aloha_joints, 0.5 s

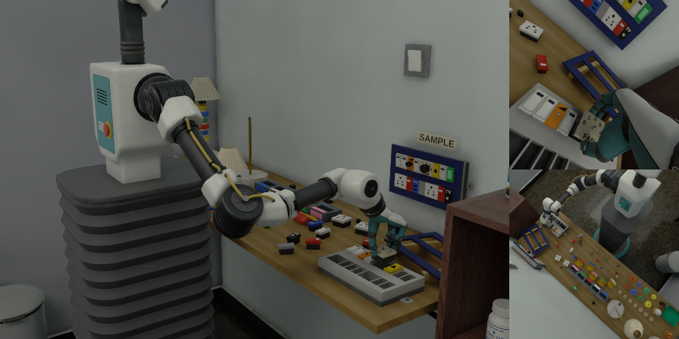R joints 3 48 96 45 -60 5, 465 -479 85, 0 0 -100, 100 0 0, 43, tips 15 16 124, 23 74 125, 7 74 125, -10 43 56, -22 42 51. Torso joints 437. Base. Camera -541 -1443 682, 51 81 -27, 84 -54 -1
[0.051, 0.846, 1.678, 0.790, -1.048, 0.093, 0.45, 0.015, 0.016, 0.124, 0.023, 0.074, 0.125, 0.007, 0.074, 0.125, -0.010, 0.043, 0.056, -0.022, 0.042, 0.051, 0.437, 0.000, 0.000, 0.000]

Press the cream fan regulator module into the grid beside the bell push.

[0.067, 0.819, 1.649, 0.785, -1.045, 0.057, 0.30, 0.016, 0.036, 0.121, 0.023, 0.064, 0.124, 0.006, 0.065, 0.123, -0.010, 0.044, 0.056, -0.021, 0.041, 0.051, 0.437, 0.000, 0.000, 0.000]
